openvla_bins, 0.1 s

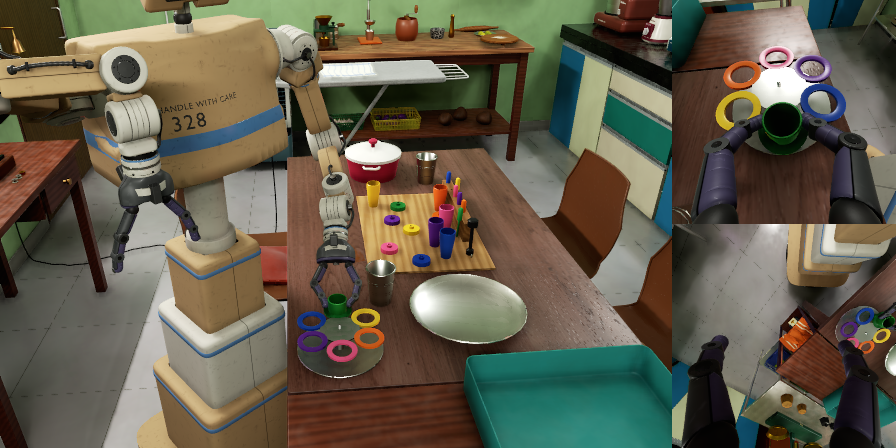R -311 43 1027, 2 88 48, 74 -34 59, 126, tips 0 -74 146, 0 74 147. L 1 179 1356, 1 91 -40, -100 2 1, 37, tips 0 26 146, 0 -28 146. Base. Camera 882, -2 -88 -48

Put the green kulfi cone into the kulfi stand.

128 128 128 128 128 128 255 128 128 128 128 128 128 128 128 128 128 128 128 67 128 140 131 128 111 133 128 128 128
